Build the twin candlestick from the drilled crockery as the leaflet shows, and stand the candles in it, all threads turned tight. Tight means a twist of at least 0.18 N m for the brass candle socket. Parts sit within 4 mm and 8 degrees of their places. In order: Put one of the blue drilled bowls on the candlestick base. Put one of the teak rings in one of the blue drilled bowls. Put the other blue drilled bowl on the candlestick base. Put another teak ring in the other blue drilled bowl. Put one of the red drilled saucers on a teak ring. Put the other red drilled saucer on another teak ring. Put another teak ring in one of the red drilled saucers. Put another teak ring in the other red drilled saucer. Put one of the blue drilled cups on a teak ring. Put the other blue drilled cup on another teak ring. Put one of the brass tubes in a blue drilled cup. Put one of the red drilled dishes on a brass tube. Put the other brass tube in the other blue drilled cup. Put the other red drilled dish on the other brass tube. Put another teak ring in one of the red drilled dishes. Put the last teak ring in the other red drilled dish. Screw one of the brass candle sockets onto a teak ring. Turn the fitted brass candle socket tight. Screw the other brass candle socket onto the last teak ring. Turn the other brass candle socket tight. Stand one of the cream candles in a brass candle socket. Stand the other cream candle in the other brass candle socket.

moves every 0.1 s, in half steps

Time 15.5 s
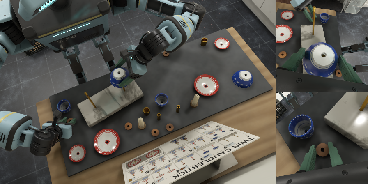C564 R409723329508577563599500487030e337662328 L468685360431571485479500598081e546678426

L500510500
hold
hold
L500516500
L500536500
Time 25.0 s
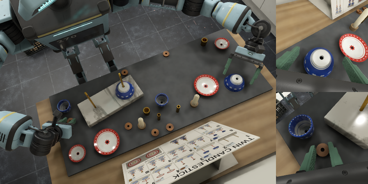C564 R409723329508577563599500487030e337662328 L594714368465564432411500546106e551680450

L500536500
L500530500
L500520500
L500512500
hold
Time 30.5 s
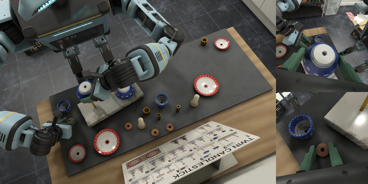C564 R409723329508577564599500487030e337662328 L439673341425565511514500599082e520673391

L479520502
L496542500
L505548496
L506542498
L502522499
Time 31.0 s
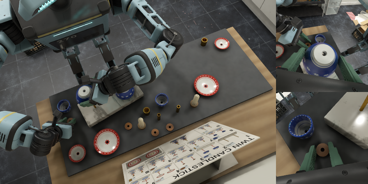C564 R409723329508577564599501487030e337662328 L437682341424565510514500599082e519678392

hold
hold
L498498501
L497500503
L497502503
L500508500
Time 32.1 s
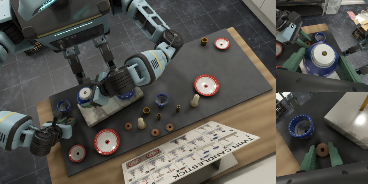C564 R409723329508577564599500487030e337662328 L436686341424565510514500599082e520680392

L500518500
L500538500
L501558502
L502572499
L502580499
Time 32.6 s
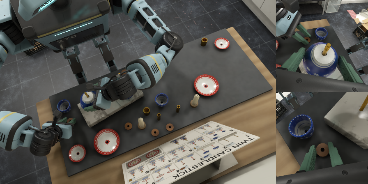C564 R409723329508577564599500487030e337662328 L436695341424565510514500599082e520687395

L500578500
L500564500
L500550500
L500530500
L500516500500500500519
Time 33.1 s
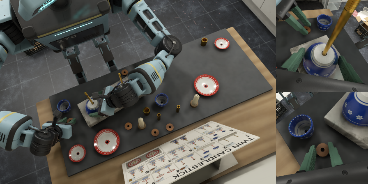C564 R409723329508577564599501487030e337662328 L436713341424565510514500599082e520695398

hold
hold
hold
hold
hold
L516488497
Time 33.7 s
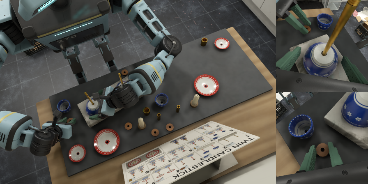C564 R409723329508577564599500487030e337662328 L436714341424565510514500599101e520695398

L537472495
L561454491
L578442488500500500460
L589438483500500500460
L596440480500500500460
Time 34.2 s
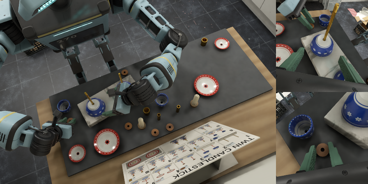C564 R409723329508577563599500487030e337662328 L453701338424565510513500599085e525688400

L600446478502500499463
L603454475501496497500
L606468467500478491500e527456517
L609482459499456483500
L610502452501446478500
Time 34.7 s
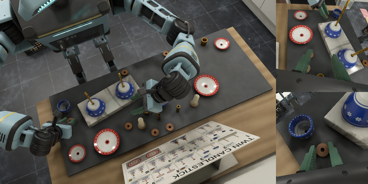C564 R409723330508577564599500487030e337662328 L484691329429571494492500600048e532677404

L601526447503444477500
L588556442506442478500
L567576443506444480500
L537588449509448481500
L513586459510454483500
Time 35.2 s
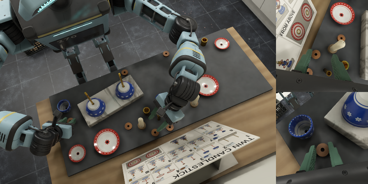C564 R409723330508577564599501487030e337662328 L502708315453583470445499583048e535677407

L496570471507464486500
L492548482505476491500
L493522490500488496500
L497508497
hold
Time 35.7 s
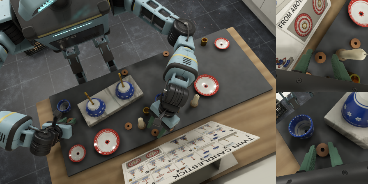C564 R409723329508577564599500487030e337662328 L501716312463586466433500574048e533680406

hold
L500512500
L500522500
L500530500
L500526500
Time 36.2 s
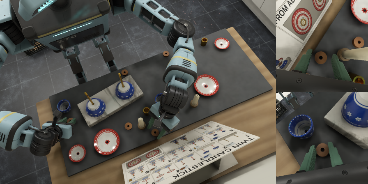C564 R409723329508577564599501487030e337662328 L501721312463586466433500574048e533681406

L500520500
L500512500
L500506500502500499500
hold
hold
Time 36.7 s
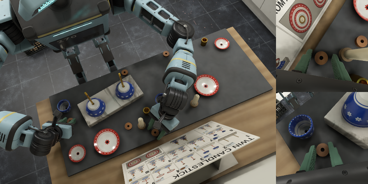C564 R409723329508577564599500487030e337662328 L501723312463587467433500574048e533683406

L500500500500500500460
L500500500500500500460
L500500500500500500460
hold
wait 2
R500486500 L500486500
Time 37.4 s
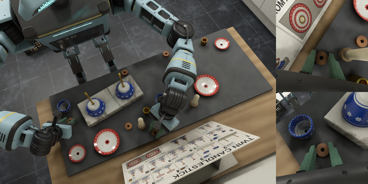C564 R409723329508577564599500487030e337662328 L501723312463587467433500574030e533683406

R502468499 L501468502
R513440499 L502442514
R527418501 L504424533
R545400502e532454499 L494414557
R557390501500504500500e545446502 L481412576
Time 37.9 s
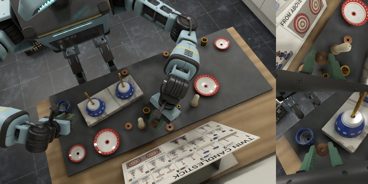C564 R414706329508577563599500487030e341655328 L501708319463587466433500574030e537676411

R567390504502520499500e535444506 L470420587
R570394506502532499500 L462428593501500502500
R568402510499526498500 L455432596
R560416518 L451436598e526470550
R545444524502502499500 L449442598
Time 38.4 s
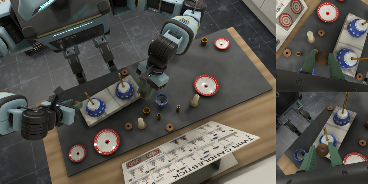C564 R431679332519577561595500469030e351642330 L490688343463587466432500574030e546669424

R531468526 L446444596
R513486516 L442450586
L442458573500500500500
L451470548
L461482521
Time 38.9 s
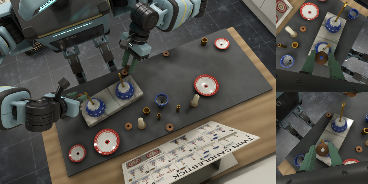C564 R435675335520576562595500470030e354640331 L476676364464587465432501573030e548662429

L476492506501502502500
hold
hold
hold
R505500517 L488500488
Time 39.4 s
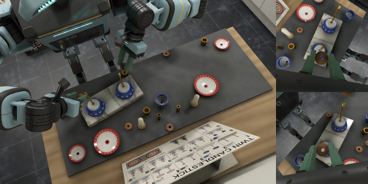C564 R435675335520576562595500470030e354640331 L473675365463586466433500574030e547662427

R512500532e497490503 L475502478
R511500535e495488504 L473502477
R508502529 L479502481
R505508517 L489508490
R502512506 L496512495
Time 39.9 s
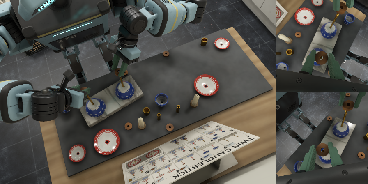C564 R438676343520576561595500470030e353638331 L468676360463587466433500574030e544661421

R500518500 L500518500
R500522500 L500522500
R500516500 L500514500
hold
hold
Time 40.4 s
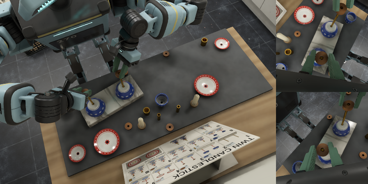C564 R438679343520576562595500470030e353641331 L468680360463586466433500574030e544663421

R500516500 L500516500
R500534500 L500536500
R500556500 L500556500e506522513
R502568499 L500568500e507528517
R500574500 L500574500e508532518
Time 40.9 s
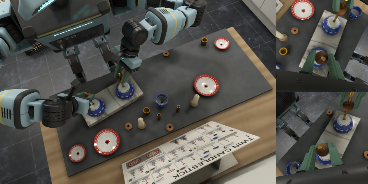C564 R438692343519576562595500470030e353646329 L468692360463587466433500574030e545668423

R499574498 L500574500e504536514
R499562498 L500562500
R500548500e501516497 L501548502
R500528500 L501528502
R500514500498500501511 L500514500500500500511
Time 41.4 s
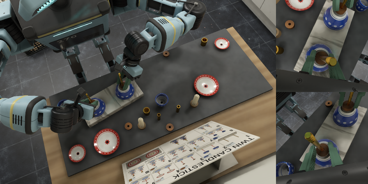C564 R438705343520576562595500470030e353652328 L468705360463586466433500574030e546675426

L500506500
R500502500
hold
hold
hold
R495490483496506500500 L518490512501500497500
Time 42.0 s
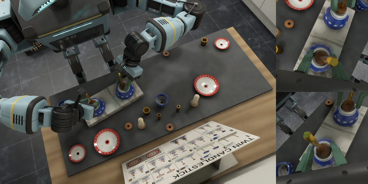C564 R438705342519577561595500469041e353652328 L468706360463587466433500574041e546676426

R492478462492512501500 L541482524503500497500
R491474434487520506500 L575484533505500496500
R495480413483524507540 L603496536508500492540
R506498399482528508540e517482504 L621510532509500492540e520484592
R518516396481528511540e539488505 L625520526509500492540e513486586
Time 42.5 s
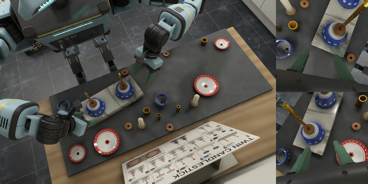C564 R437702321526585545587500450064e352647329 L493704368468590471433500574067e551672445

R528532398481528512540 L626524519508500492540e508492573
R535544404481524512539 L629526516507500491536e503496557
R534550418483514512500 L629524511509500490500e502496545
R530552433485504511500 L628524510509500492500e500496526
R520546456488500507500 L627520506506500493500
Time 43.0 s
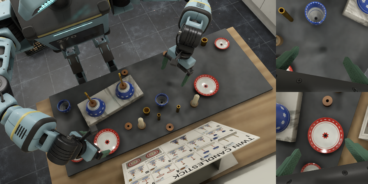C564 R445712301523593530579500439110e371652330 L524710372474594477433500574110e553670459

R511538476492500506500 L626518504
R506520489494500502500 L626514500
L624512499
L616508495
L602508495
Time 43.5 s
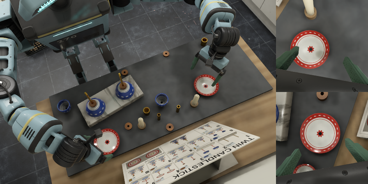C564 R446717297520594526579500439110e375655331 L560714372475594478433500574110e552671459

L573512492
L545516493
L520512496
hold
hold
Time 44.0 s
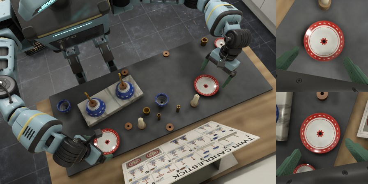C564 R446717297520594526579500439110e375655331 L568717371476594478433500574110e552672454

hold
R501514502 L499512498
R504526505 L496524495
R508532509 L490530491
R513528514 L485528487
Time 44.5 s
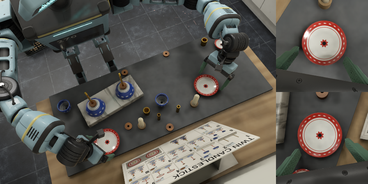C564 R448722299520594526579500439110e376657331 L567721370476595478433501574110e552674454

R511522515 L486520489
R507512510 L490512491
R504504505
hold
hold
